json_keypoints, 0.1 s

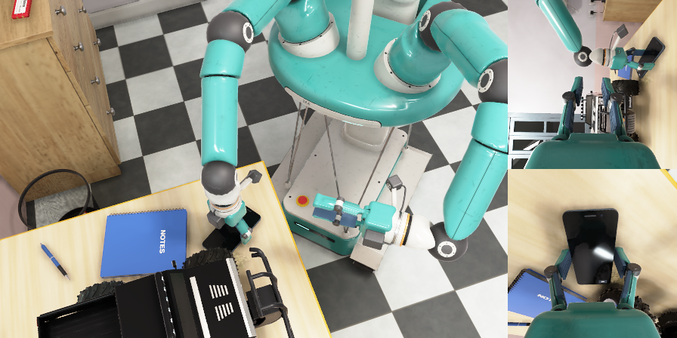R 614 -54 10, 0 0 -100, 15 99 0, 70. L 566 145 212, 18 -98 0, 0 0 -100, 32. Camera 1002 325 1083, -43 -33 -84, -50 86 -8
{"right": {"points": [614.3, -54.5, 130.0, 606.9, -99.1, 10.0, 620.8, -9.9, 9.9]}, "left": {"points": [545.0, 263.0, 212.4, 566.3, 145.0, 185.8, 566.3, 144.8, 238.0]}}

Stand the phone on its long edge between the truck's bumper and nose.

{"right": {"points": [614.9, -54.5, 130.4, 608.3, -94.2, 10.5, 620.7, -14.7, 10.4]}}
